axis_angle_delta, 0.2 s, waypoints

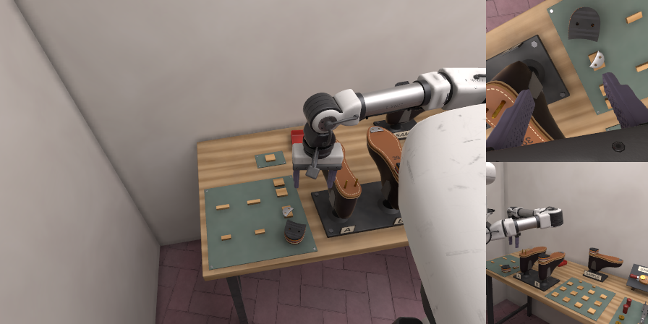R 526 218 211, 1 0 -100, 0 100 0, 74. Base. Camera 27 314 814, 69 11 -72, 7 -99 -9

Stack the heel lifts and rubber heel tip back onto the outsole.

position: -2.2 2.7 -4.4; rotation: 0.05 -0.01 -1.00 6.4
base: 0.0 0.0 0.0
